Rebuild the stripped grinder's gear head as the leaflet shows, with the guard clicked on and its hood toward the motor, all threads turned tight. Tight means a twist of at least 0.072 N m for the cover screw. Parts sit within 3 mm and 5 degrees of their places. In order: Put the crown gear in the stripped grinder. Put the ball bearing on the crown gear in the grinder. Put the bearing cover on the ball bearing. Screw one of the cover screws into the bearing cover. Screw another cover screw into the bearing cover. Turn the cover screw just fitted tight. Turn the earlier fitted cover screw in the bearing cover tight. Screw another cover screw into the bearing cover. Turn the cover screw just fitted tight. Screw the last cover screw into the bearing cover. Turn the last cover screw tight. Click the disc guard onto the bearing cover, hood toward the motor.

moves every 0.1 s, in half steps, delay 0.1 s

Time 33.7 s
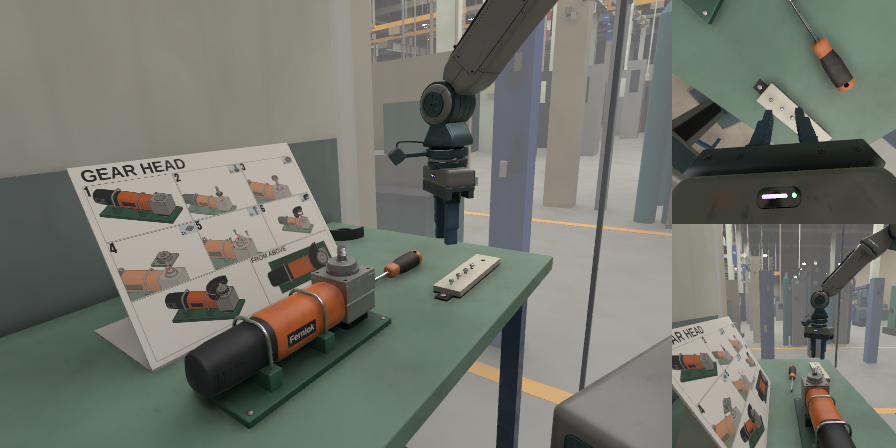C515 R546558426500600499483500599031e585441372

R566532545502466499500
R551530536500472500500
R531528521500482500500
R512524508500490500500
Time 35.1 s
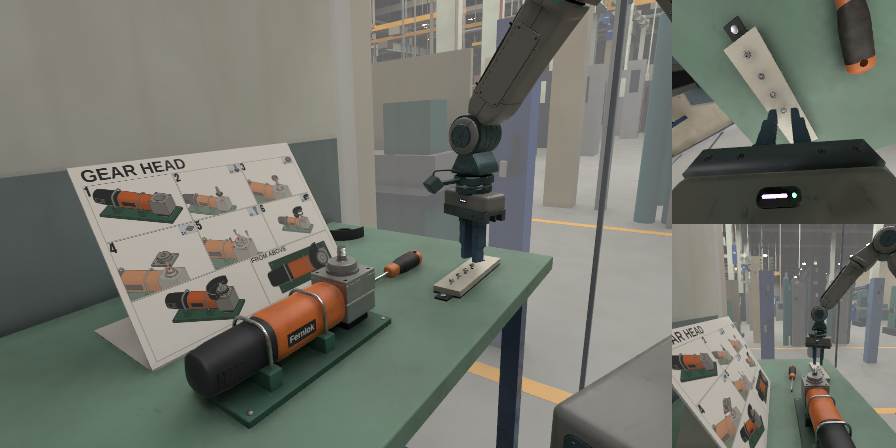C515 R560571435500600500458500591019e591448384

R500512500
R500506500
hold
hold
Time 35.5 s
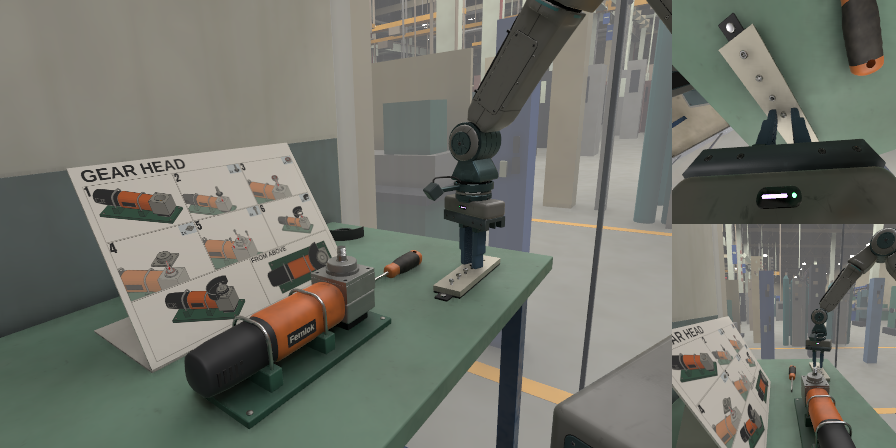C515 R560574435500600500458500591019e590449386

R500500500500500500481
hold
hold
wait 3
R500488500
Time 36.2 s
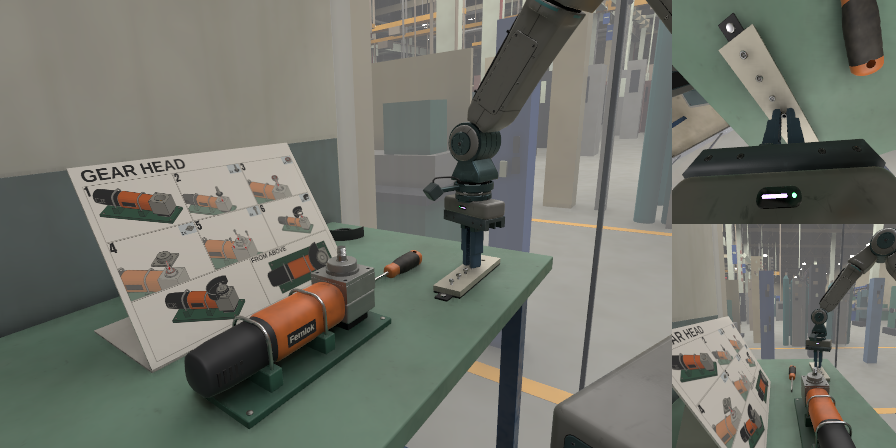C515 R560574435500600500458500591008e590449386

R500474500
R500450500
R494432496
R473426484
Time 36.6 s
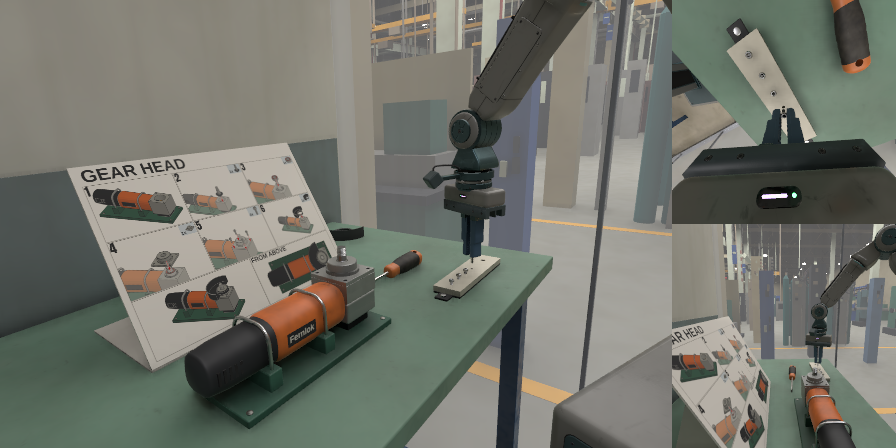C515 R560566435500600501458500591008e591447382

R449434468
R428450457
R417464452
R414472449
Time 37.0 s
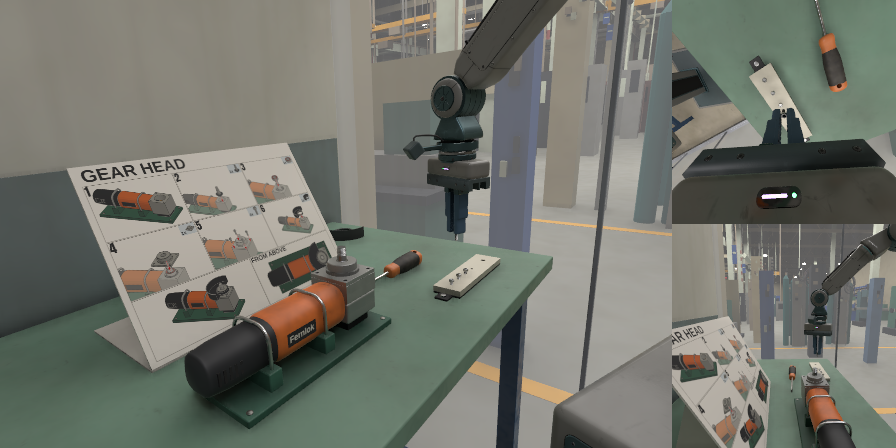C515 R548554428500600501459500591008e590441373

R411476448
R411478448
R411480448
R413480447
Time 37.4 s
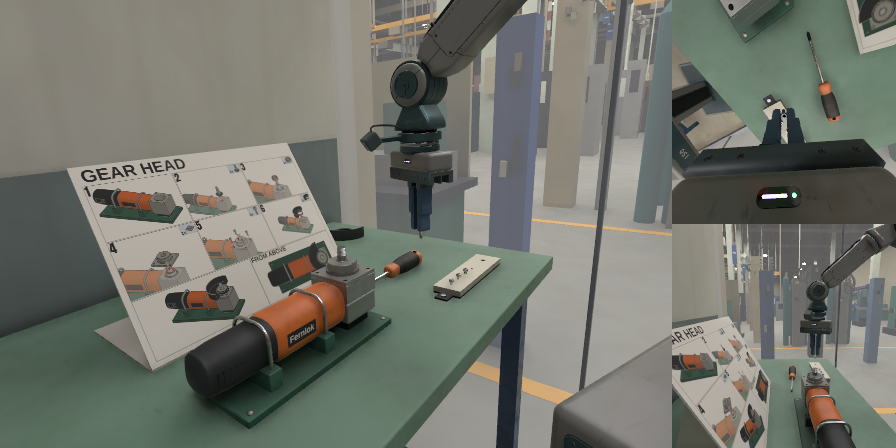C515 R530549417500600500459500591008e584440368

R411478448
R411478448
R411480448
R411482448
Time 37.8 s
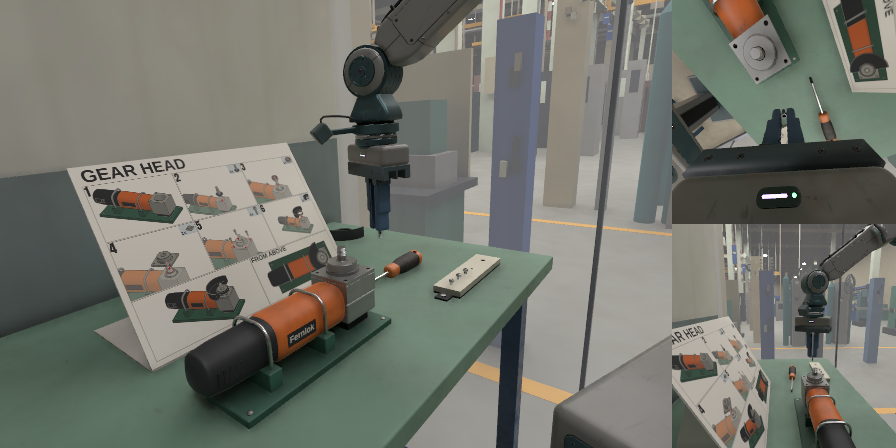C515 R511544406500600500459500591008e576441366

R413482447
R419490451
R428502456
R449522470
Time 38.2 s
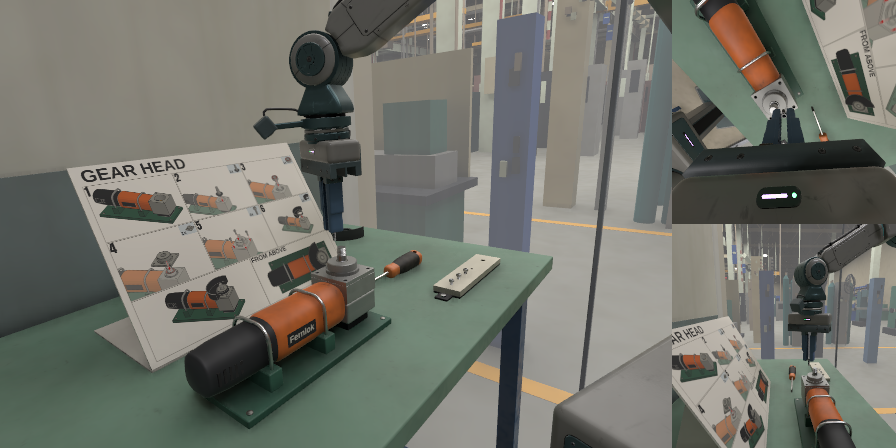C515 R493541395500600500458500591008e567444365

R473538484
R491536495
R500526500
R500512500
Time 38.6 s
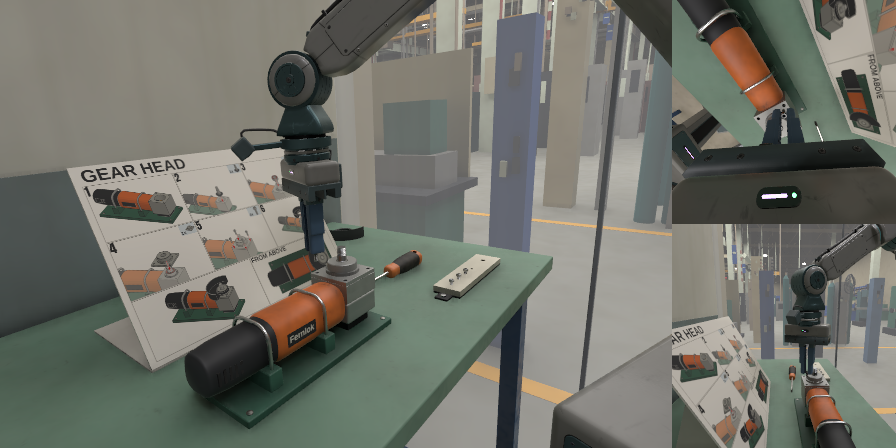C515 R488548392500600500458500591008e561448366

hold
R500500500
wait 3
R500502500
R500506500
R502508499
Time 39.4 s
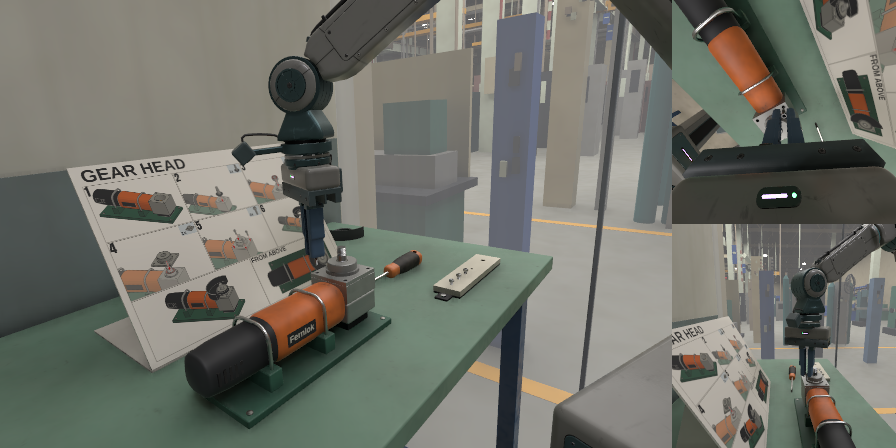C515 R488549392500600500459500591008e561448367

R502510499
R500512500
R500512500
R500512500
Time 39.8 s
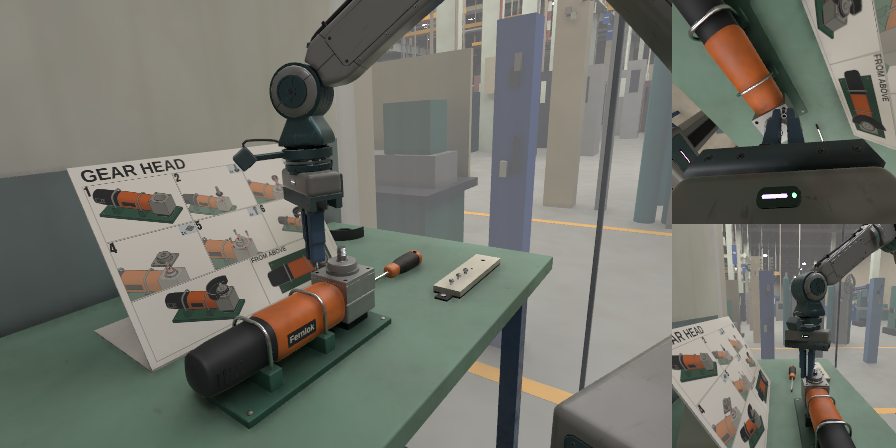C515 R488551392500600500459500591008e560449367

R502512499
R500512500
R500510500
R500510500
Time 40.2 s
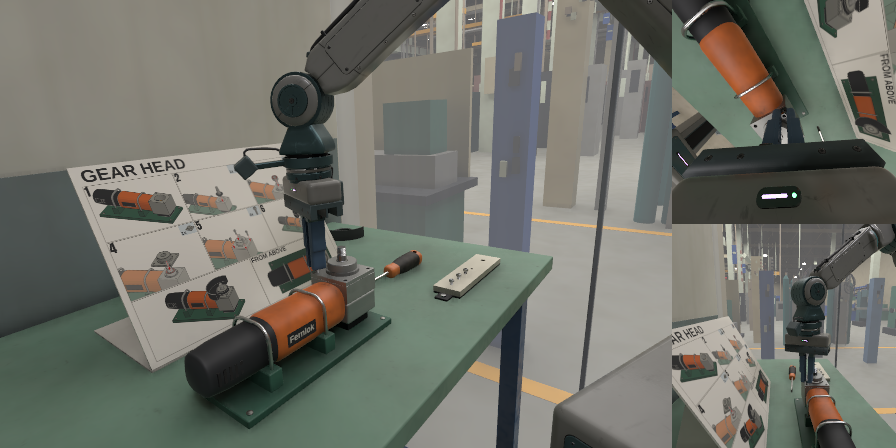C515 R488554392500600500459500591008e559450368

R500512500
hold
R501500502
hold
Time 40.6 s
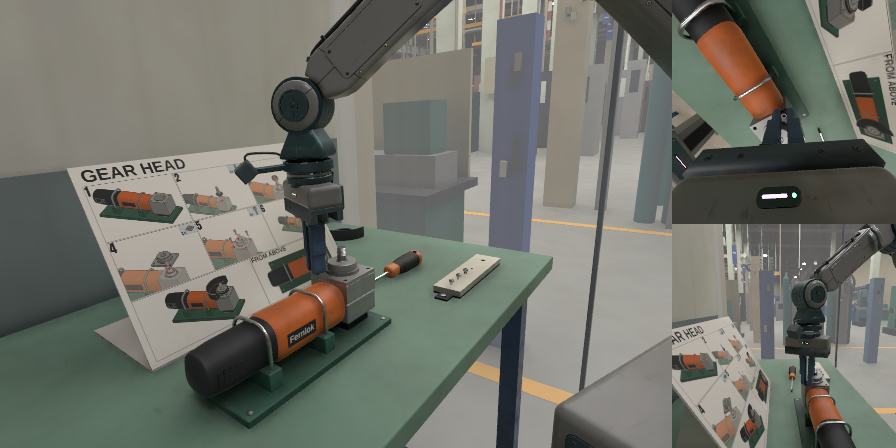C515 R488555392500600500459500591008e558450368

hold
hold
hold
hold
R501500502500514500500
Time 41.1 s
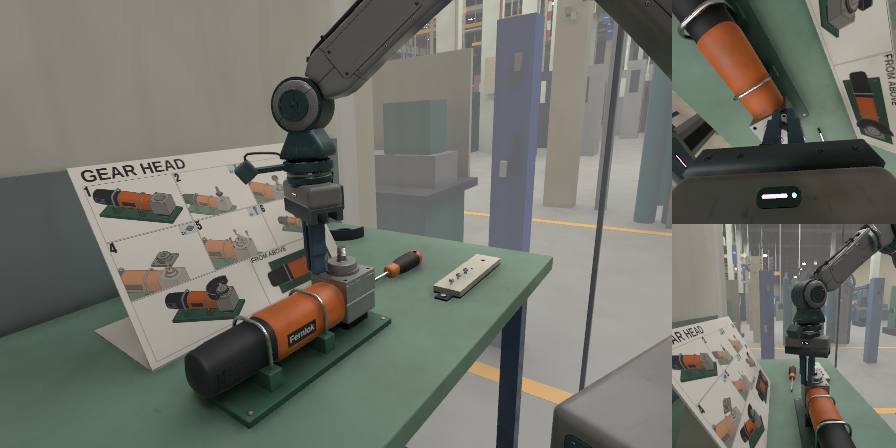C515 R488555392500600500458500591008e559450368

R501502502500528500500
R501502502500544500500
R501502502500552500510
R501502502500538500504
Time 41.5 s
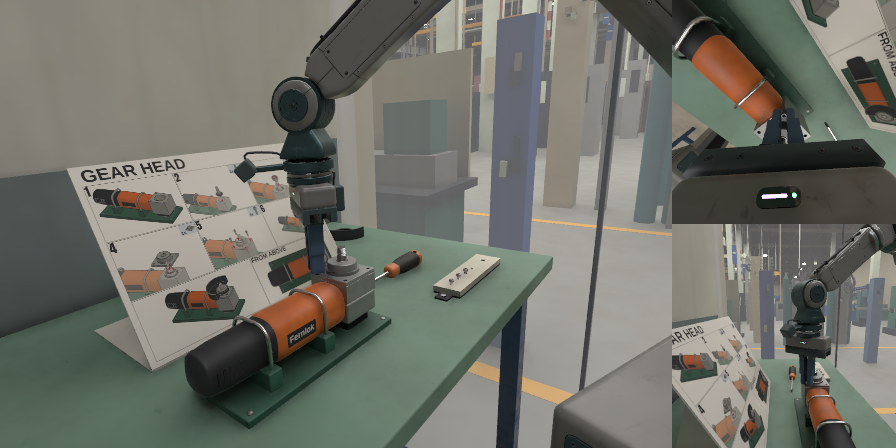C515 R488555392500600500480500598008e558450367

hold
hold
hold
R501498513
R502498525
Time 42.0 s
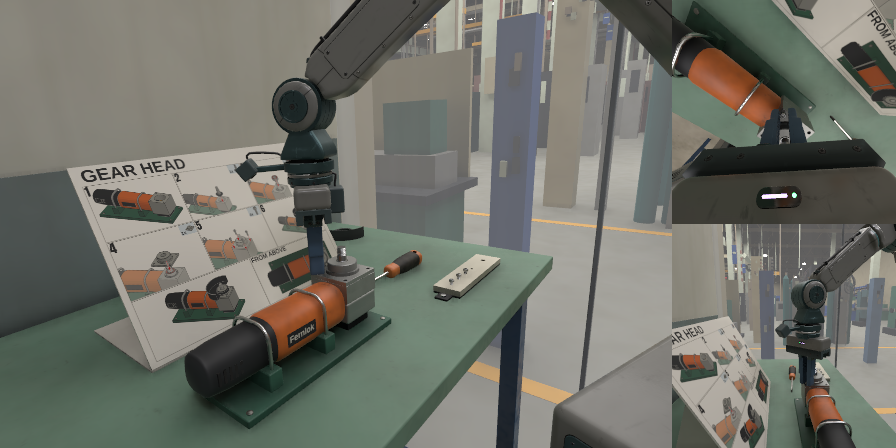C515 R488555392500600500492500600012e557449366

R494498525
R483498516503502501500
R484498494
R495500474
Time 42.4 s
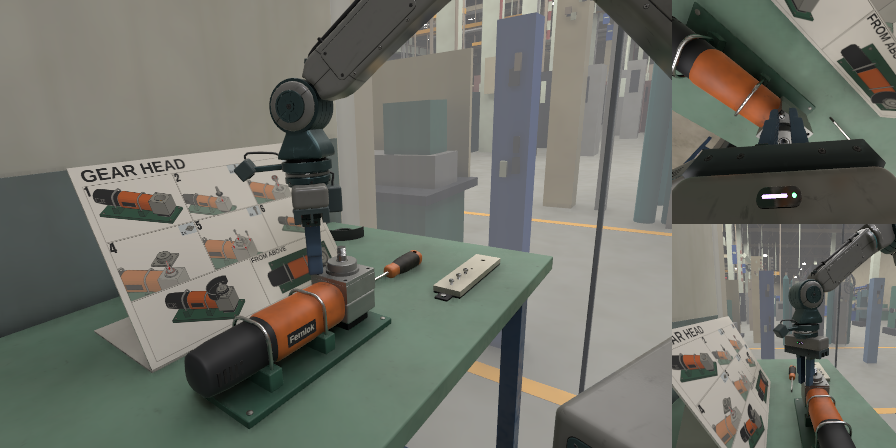C515 R487555392500600498491502600014e556451367

R515500474
R523500488
R517498514
R506498537
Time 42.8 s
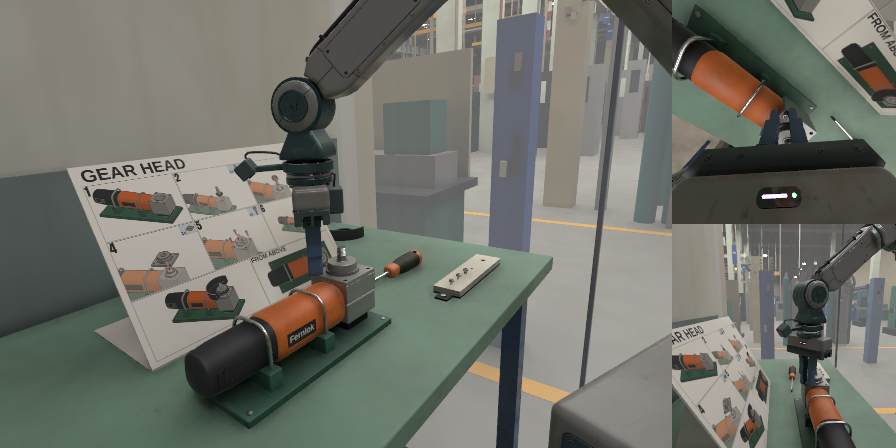C515 R488555391499600501493499600013e558449365

R485498535
R474500520
R481502491
R498504466
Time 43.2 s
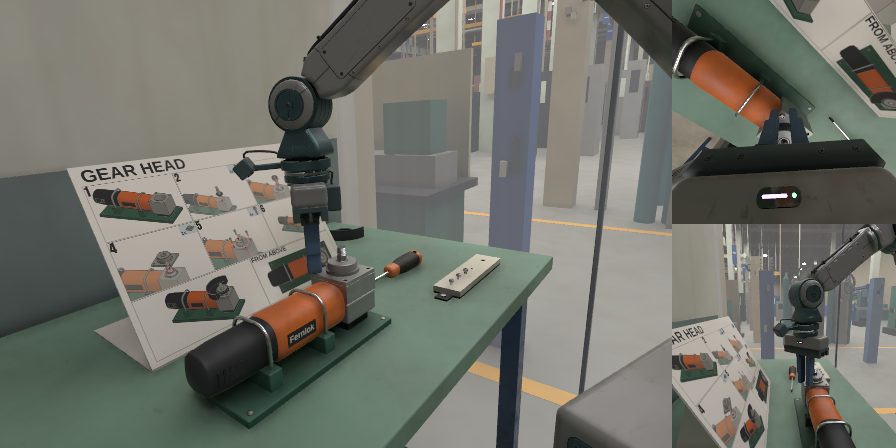C515 R486555392500600498491502600014e556451367

R516504467
R525502482
R521498513
R506498537
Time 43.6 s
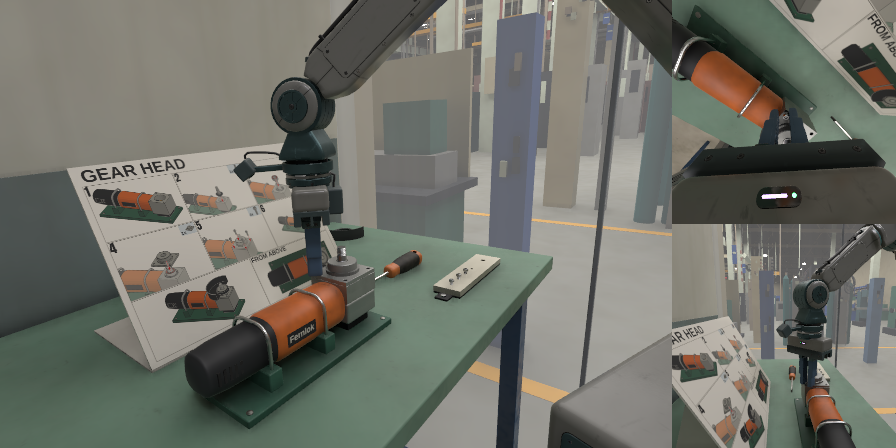C515 R488555391499600501493498600014e558448364

R483498536
R474500520500500500500
R482500493
R498502466
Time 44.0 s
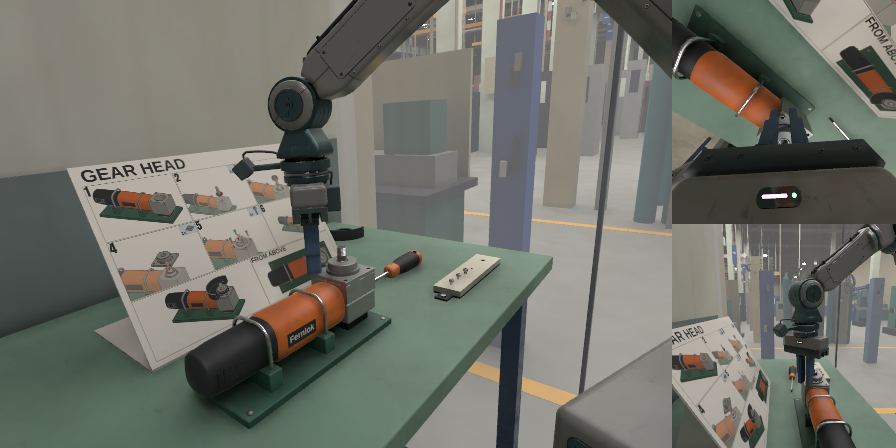C515 R486555392500600498491502600014e556451367

R516502467503502501500
R525502482
R518498512
R506498537497498499500
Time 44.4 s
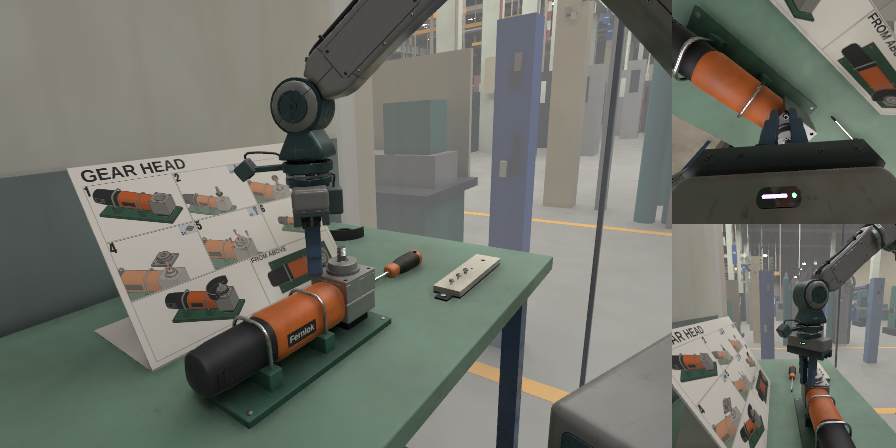C515 R488555391499600501493499600014e558448364

R486498537
R474500520
R481500491
R498502466
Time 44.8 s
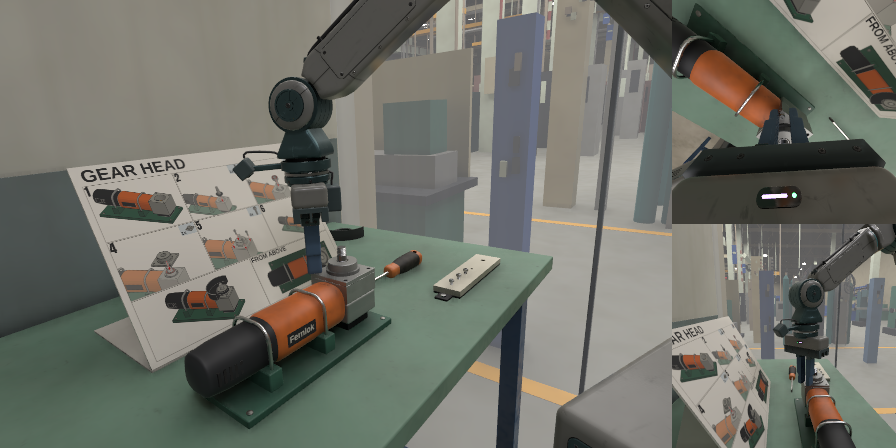C515 R486555392500600499491502600014e556451367

R516502467503502501500
R525502482
R518498512
R506498537497498499500
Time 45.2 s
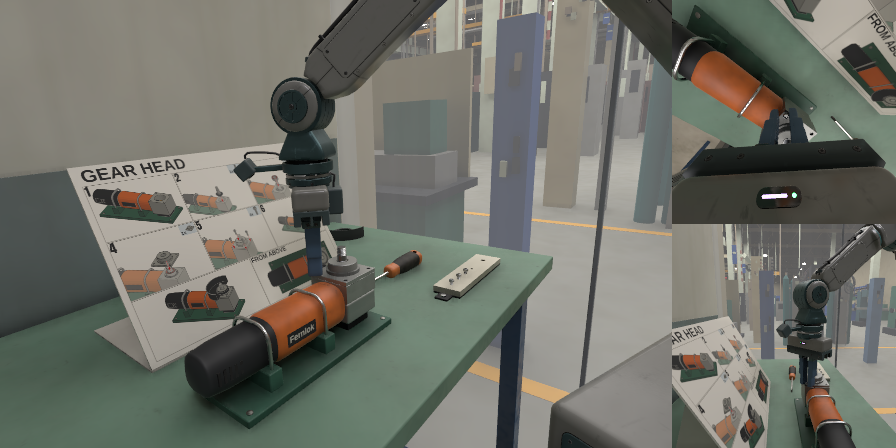C515 R488555391499600501493498600014e558448364

R486498537497498499500
R474500520
R481502491503502501500
R496502467
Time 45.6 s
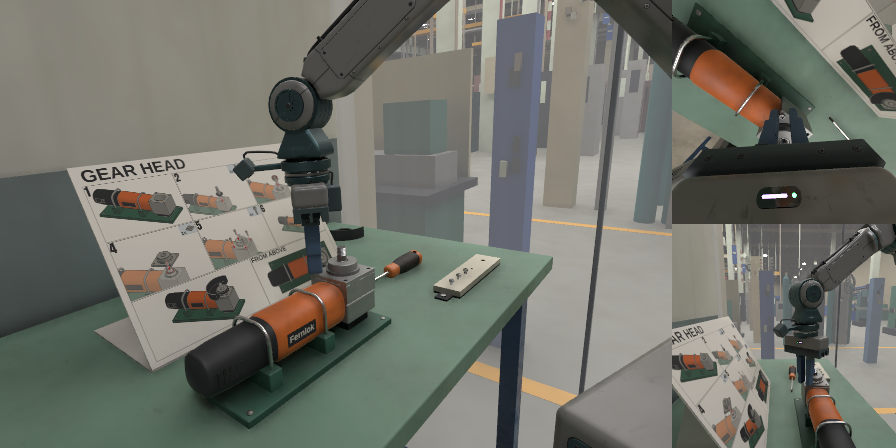C515 R486555392501600498491502600014e556451367

R516502467
R524500480
R517498494
R507498506
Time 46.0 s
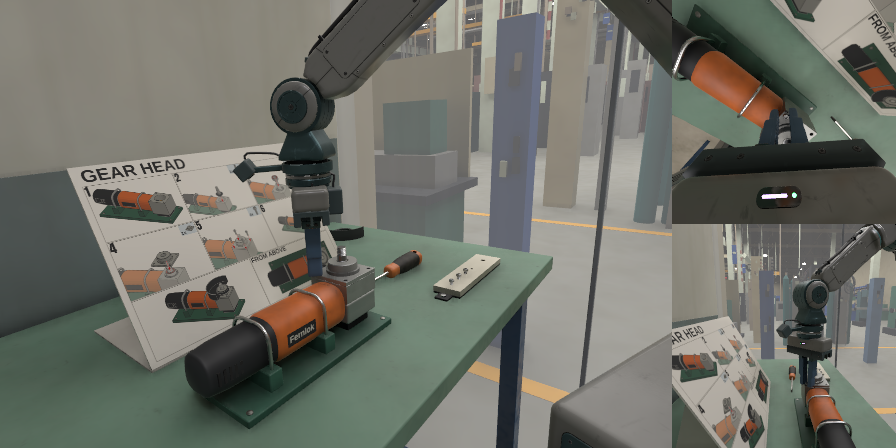C515 R488555391499600501493499600014e558448364

R499500507497500499503
hold
R502500504
hold
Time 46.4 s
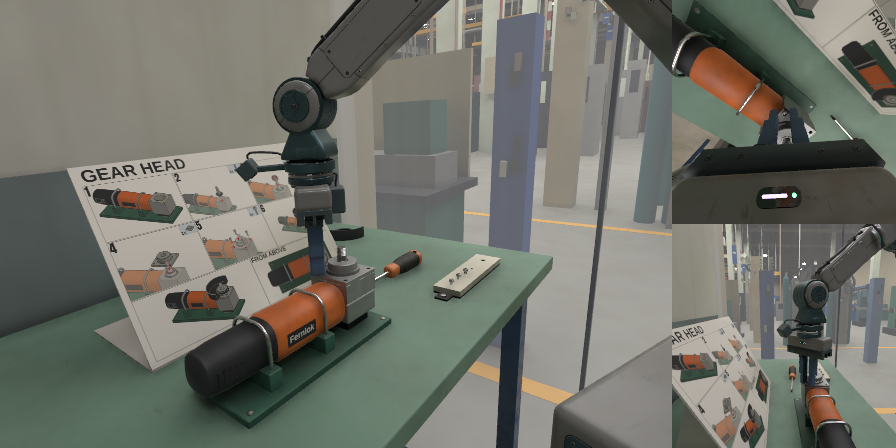C515 R488555391500600500492500600016e558449365

hold
hold
R501488502
R501472502
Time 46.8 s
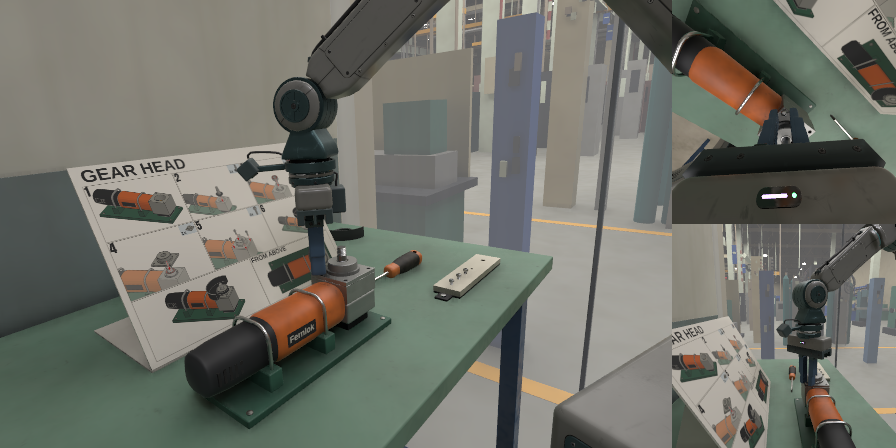C515 R488555392500600500492500600016e558449365

R503450501
R508438503500498500500
R527446516500494500500
R550468528500492500503
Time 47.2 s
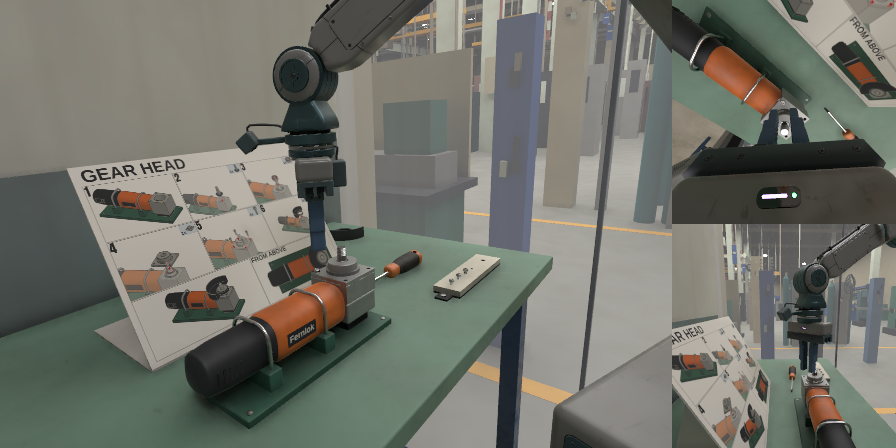C515 R490545392499600500491500600016e561446363

R570498539499490498500
R582518547500488500503
R588530550500486500500
R590530550500486500500
